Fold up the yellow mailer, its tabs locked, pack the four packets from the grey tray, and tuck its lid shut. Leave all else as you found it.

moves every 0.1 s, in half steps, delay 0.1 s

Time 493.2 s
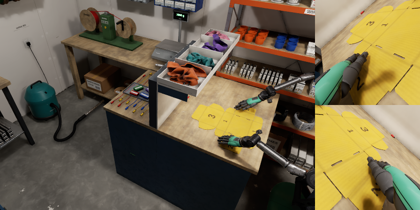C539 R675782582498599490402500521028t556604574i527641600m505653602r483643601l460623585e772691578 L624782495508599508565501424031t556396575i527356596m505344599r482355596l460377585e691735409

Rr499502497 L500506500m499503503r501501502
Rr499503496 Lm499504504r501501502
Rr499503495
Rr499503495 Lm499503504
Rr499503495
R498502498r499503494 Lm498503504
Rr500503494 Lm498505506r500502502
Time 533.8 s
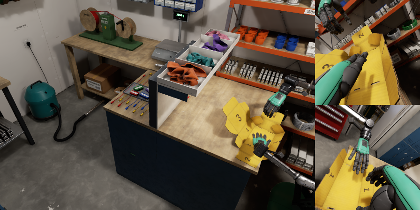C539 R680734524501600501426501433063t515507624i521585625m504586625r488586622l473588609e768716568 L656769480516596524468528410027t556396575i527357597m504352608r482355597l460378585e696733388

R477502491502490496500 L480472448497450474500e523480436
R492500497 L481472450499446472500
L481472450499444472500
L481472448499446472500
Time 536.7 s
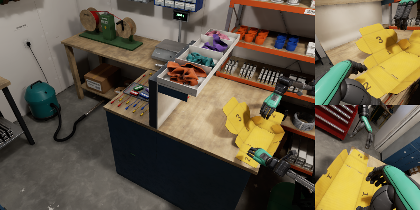C539 R677735523503600502429503430063t515507624i521585625m504586625r488586622l473588609e764715566 L648756457530586542558519421096t522508625i521394624m504391625r487391621l471395601e709721361

R500502500 L500498502498500500500t493501500i500503501m500506500r500506501l501503502
R500516500 L493500509490498501500t497494502i500502501m500502500l501503502
R500536500 L484500518480494502500t499489503i500504501m500502500r500503500
R498560500500502500500 L471500531468490501500t500499500i500501500m500502500
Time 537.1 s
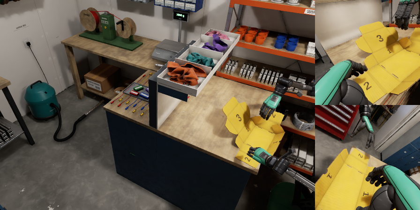C539 R677738523503600502429503430063t515507624i521585625m504586625r488586622l473588609e765716566 L646756458529589536559513421093t515505625i521398626m504396625r487397622l472398603e705719362

R498578498 L461500540458486501500t500504499
R498588498500502500500 L455502545451484503500
R498590498 L457500546453486503500
R498588498 L466496537463488504500
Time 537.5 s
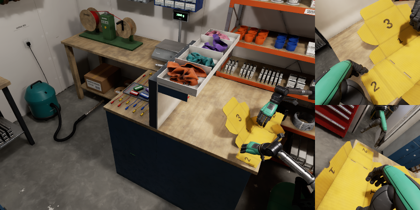C539 R677754522503600502428504431063t515507624i521585625m504586625r488586622l473588609e768721564 L638757465526596512566491425094t515509624i521402626m504398625r487397621l472398604e694718372

R498582498 L479496524475492503500
R500568498500502502500 L491498511488496503500
R500554498
R500540498
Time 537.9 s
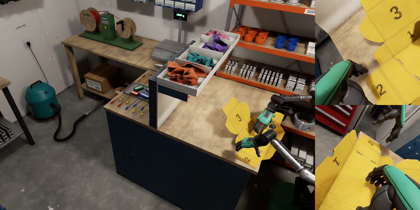C539 R676772522502600502427503432063t515507624i521585625m504586625r488586622l473588609e771728561 L634757469524597497570481431094t515509624i521402626m504398625r487397621l472398604e686720384

R500530500
R500520500
R500514502
hold
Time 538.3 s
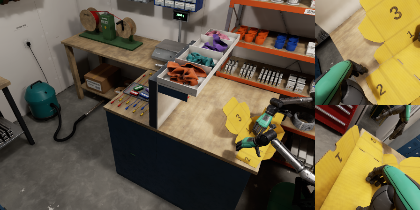C539 R676775522501600501427502432062t515507624i521584625m504585625r488586622l473588609e772729560 L634757469524597498570481431094t515509624i521402626m504398625r487397621l472398604e686720384

R502512502502500496500i501502501
Rm499502501
Ri501502501
Ri500503500
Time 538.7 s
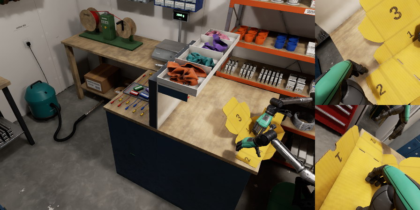C539 R676775522501600501427501432063t515507624i521584625m504586625r488586622l473588609e772729560 L634757469524597498570481431094t515509624i521402626m504398625r487397621l472398604e686720384

Ri500503500
Ri500504500
L498502500
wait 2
Ri500505500 L496502502
L491506513496502498500
L485514525492502497500
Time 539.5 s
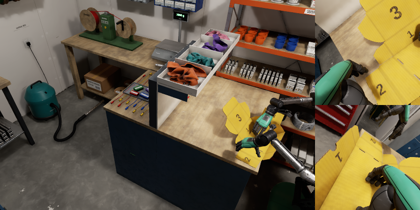C539 R676775522501600501427501432063t515507624i521585625m504586625r488586622l473588609e772729560 L634757469524597497570481431094t515509624i521402626m504398625r487397621l472398604e686720384

L481530530490500497500
Rm501502501 L483546528490500497500
Ri501505501 L488554517
Ri501506501 L495552506498500500500
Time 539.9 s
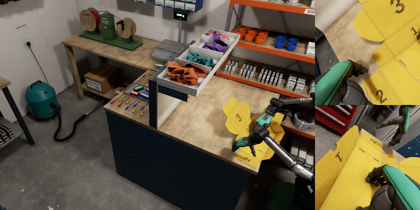C539 R676775522501600501427501431063t515507624i521585626m504586625r488586622l473588609e772729560 L631766475527596491569474432094t515509624i521402626m504398625r487397621l472398604e684723395

Ri500506500 L500542496
L505530492500498500500
Rm500501500 L511516487500494500500
L522514482498490500500
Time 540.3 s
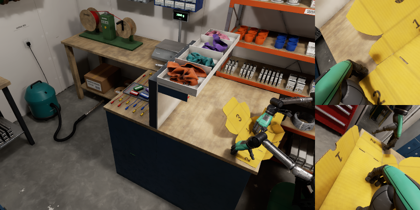C539 R676775522501600501427501432064t515507624i521586626m504587625r488586622l473588609e772729560 L632771474526596492570476433096t515509624i521402626m505395624r487397621l472398604e685724393

L529514477498488498500m499503501
L529512473498486496500
Rm500499500 L529510473496488496500m498506502
L527504477497488494500m498508502
